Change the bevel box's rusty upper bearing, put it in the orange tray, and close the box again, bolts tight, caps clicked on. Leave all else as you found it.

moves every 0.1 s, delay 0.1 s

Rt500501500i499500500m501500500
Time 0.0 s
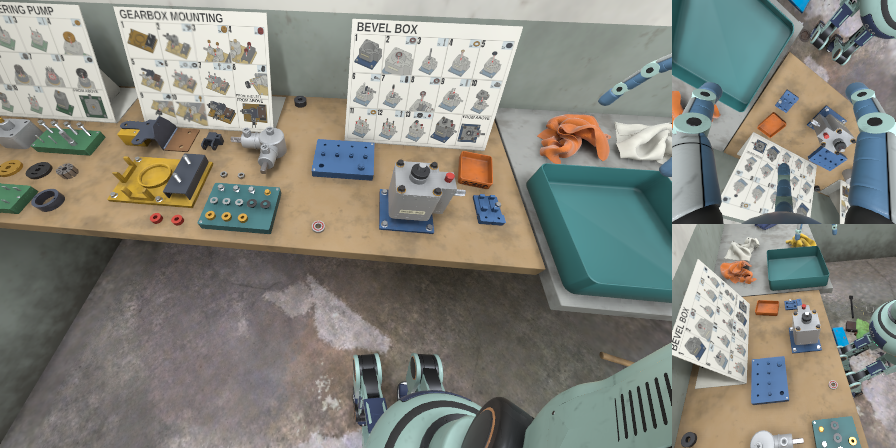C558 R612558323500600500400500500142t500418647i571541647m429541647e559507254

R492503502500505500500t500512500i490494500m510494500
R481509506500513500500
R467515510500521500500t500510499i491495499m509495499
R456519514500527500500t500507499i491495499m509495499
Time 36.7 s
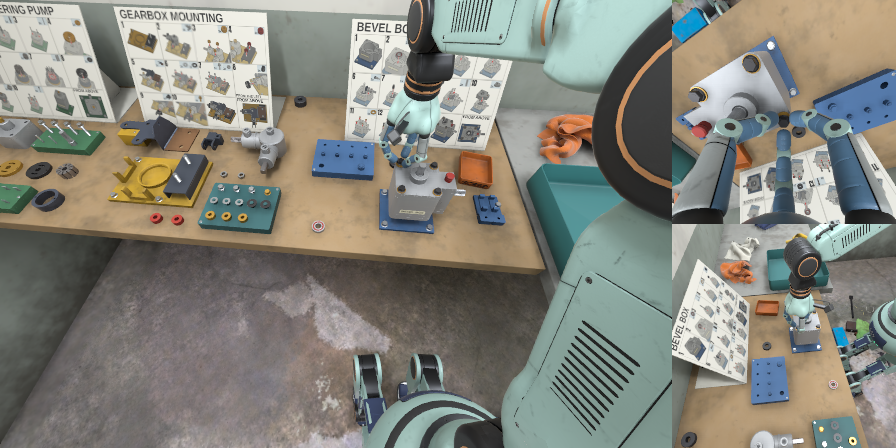C558 R535602355500600500474500596015t500484647i514508647m486508646e546514272

R500500499500560501500
R500500500500559501500
R500500500500560500500
R500500500500560500500
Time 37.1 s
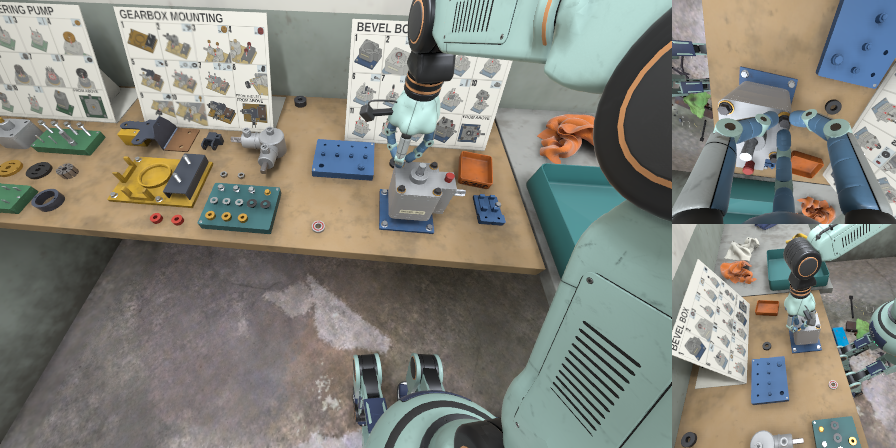C558 R535602355500600500559500581015t500484647i514508647m486508646e546514272

R500500500500560500500
R500500500500560500500
R500500500500560500500
R500500500500559500500
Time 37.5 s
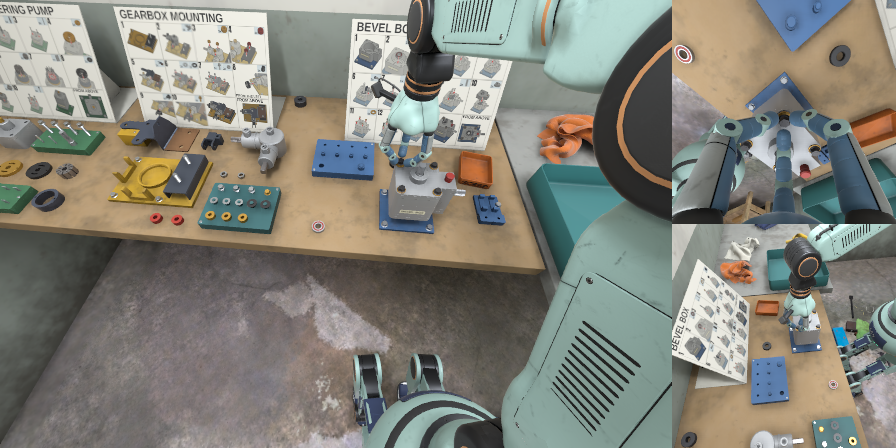C558 R535602355500600500600500505015t500484647i514508647m486508646e546514272

R500502500500560500500
R500503500500556500500
R500502500500534500500
R500501500500513500500
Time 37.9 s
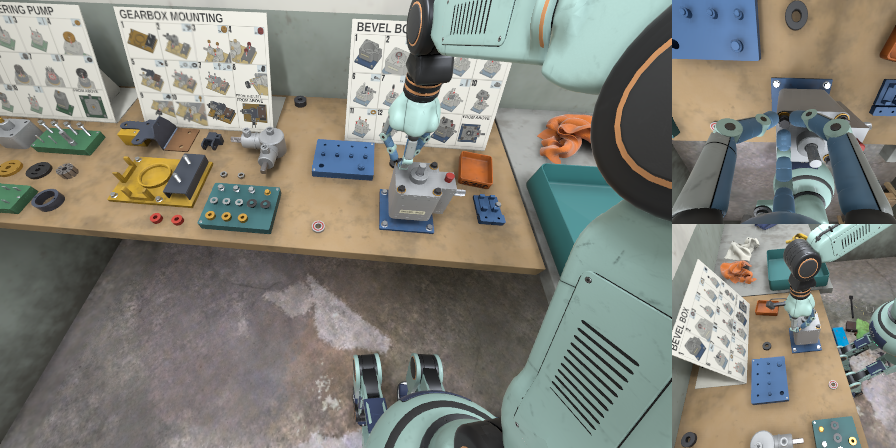C558 R535603355500600500577500437015t500484647i514508647m486508646e546514272

hold
hold
R500500500500498500500t500505500i495497500m504498501
R500500500500492500500
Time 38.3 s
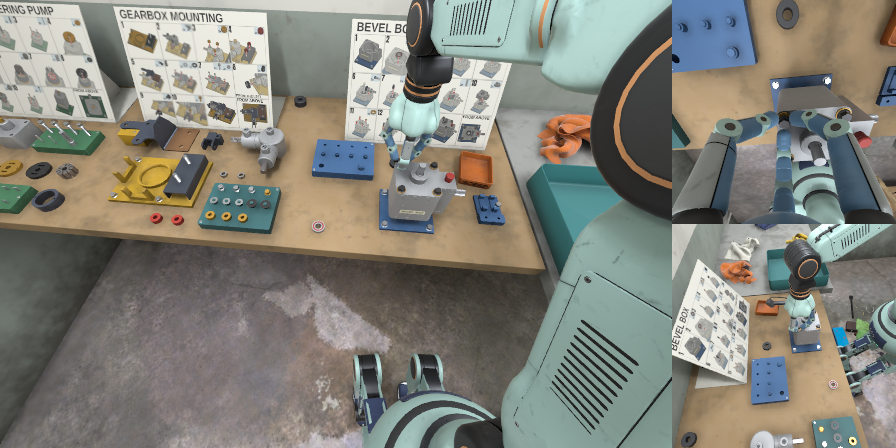C558 R535603355500600500576500436014t500485647i513507647m487507647e546514272

R500500500500472500500t500506500i495497500m504498500
R500500500500452500500t500501499i499500499m506497499
R500500500500443500500t500505497i493495496m507496496
R500500500500441500500t500510494i487491491m513493492
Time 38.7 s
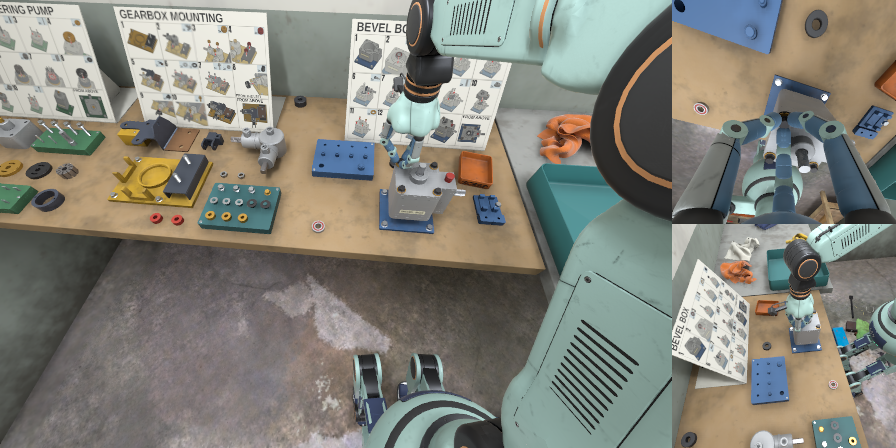C558 R535603355500600500600500491008t500488647i511507647m490505648e546514272

R500500500500441500500t500514492i482488488m518491488
R500500500500440500500t500513493
R500499500500440500500
R499499500500441500500i484489489
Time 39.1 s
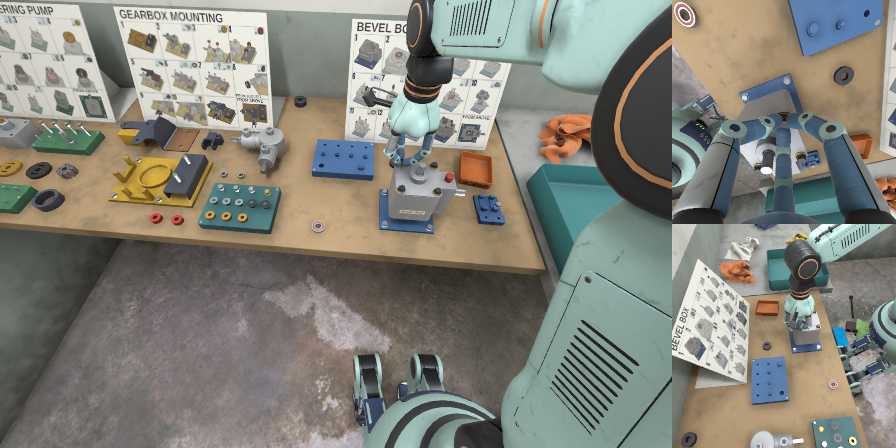C558 R535603355500600500569500572006t500489646i510506647m490505647e546514272

R499499500500441500500
R499499500500441500500
R499499500500440500500
R499499500500440500500
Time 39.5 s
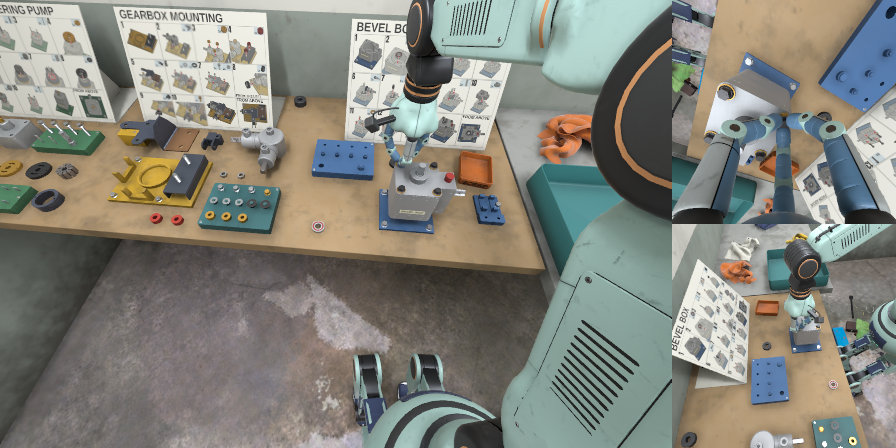C558 R535603355500600500487500599006t500489646i510506646m490505647e546514272

R499499500500441500500
R499499500500441500500
R499499500500441500500i485488490m518492489
R499499499500441500500
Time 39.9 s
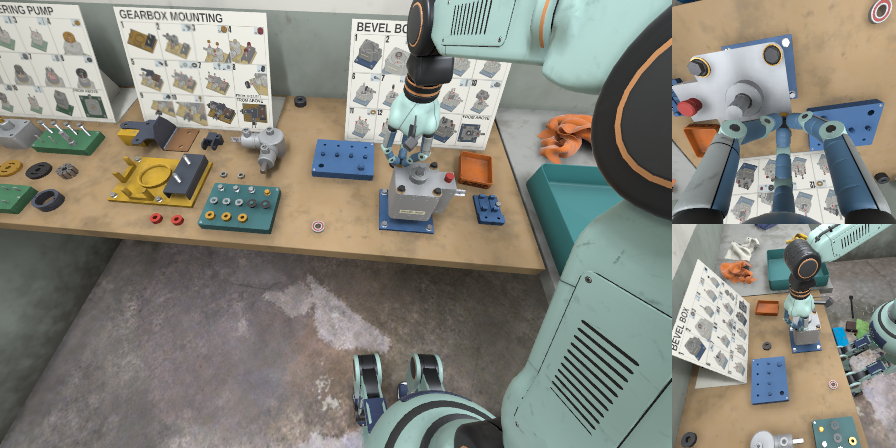C558 R535603355500600500421500562006t500489646i510506646m490505647e546514272

R499499499500440500500
R499499499500441500500
R500499499500440500500
R500499499500440500500
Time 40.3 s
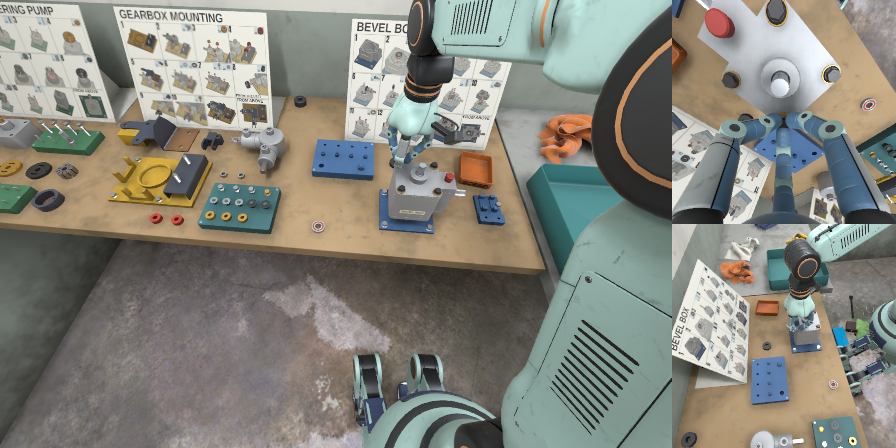C558 R535603355499600500406499467006t500489646i510505647m490505647e546514272

R500499499500441499500
R500499500501440499500
R500498500501440500500
R500497500500445500500
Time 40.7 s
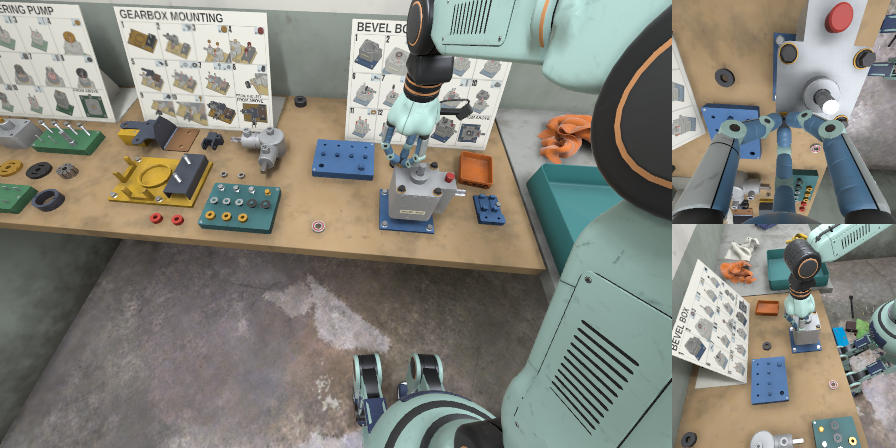C558 R535603355500600500467500405006t500489646i511504647m491506646e546514272

R500498500500466500500
R500499500500487500500
Rt500511494i485492491m513492491
R500500500t500509496i487494493m510493494
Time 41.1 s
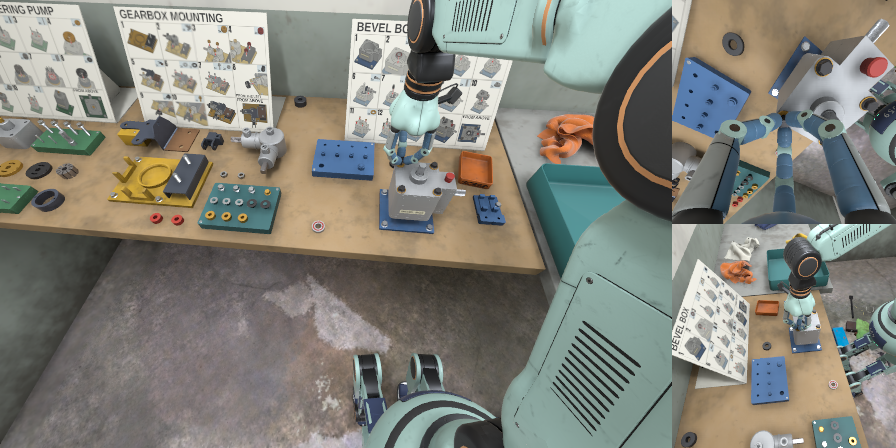C558 R535602355500600500498500400006t500489646i511504647m492506646e546514272

Rt500507497i490495495m508495495
R500501500t500503499i497498499m503498499
R500501500500503500500t500499500i501500500m500501500
R500498500500516500500t500497500i503501500m498502500
